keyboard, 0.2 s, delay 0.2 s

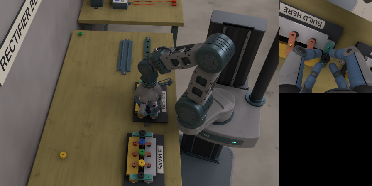R 49 1049 846, 1 100 0, -43 0 -90, 33, tips 0 -26 157, 26 0 157, 0 26 157, -26 0 157. Base. Camera 1122, 1 75 67, 100 -1 0

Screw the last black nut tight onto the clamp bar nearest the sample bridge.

> d1 f2 q22
